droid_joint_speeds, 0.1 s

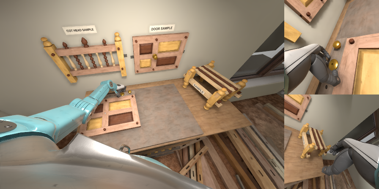R joints 120 87 -113 117 61 -56 45, 470 -426 417, 21 -2 -98, 97 -10 21, 58, tips 15 11 125, 21 84 126, 5 84 126. L joints 35 22 -9 41 43 -42 -31, 562 380 41, -1 0 -100, -99 16 1, 30, tips 16 -15 107, 16 -78 107, 6 -44 74. Torso joints 511. Base. Head 19 50. Camera 92 25 703, 61 21 -77, 33 -95 0

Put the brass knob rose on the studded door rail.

[0.00, 0.00, 0.00, 0.01, 0.00, -0.01, 0.00, 0.39, 0.000, 0.000, 0.000, 0.000, 0.000, 0.000, 0.000, 0.000, 0.000, -0.01, 0.00, 0.00, 0.01, 0.00, 0.00, 0.00, 0.72, 0.009, -0.045, -0.011, 0.010, 0.041, 0.001, 0.000, 0.000, 0.000, 0.000, 0.000, 0.000, 0.00, 0.00, 0.00]
